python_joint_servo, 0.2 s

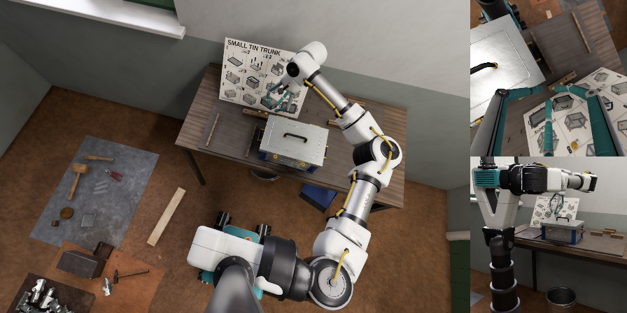R joints 87 21 -78 81 95 -90 28, 643 12 183, -8 24 -97, 85 53 7, 28, tips 0 -20 199, 18 10 200, -18 10 200. Torso joints 401. Base. Camera 45 9 1050, 34 11 -93, 29 -96 0
arm.servo_j([1.518, 0.360, -1.361, 1.408, 1.661, -1.570, 0.486])
arm.gripper.move(0.028)
arm.move_thumb(0.000, -0.020, 0.199)
arm.move_index(0.018, 0.010, 0.200)
arm.move_middle(-0.018, 0.010, 0.200)
torso.move(0.401)
base.move(0.000, 0.000, 0.000)

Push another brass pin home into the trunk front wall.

arm.servo_j([1.539, 0.180, -1.445, 1.268, 1.556, -1.604, 0.281])
arm.gripper.move(0.027)
arm.move_index(0.017, 0.010, 0.200)
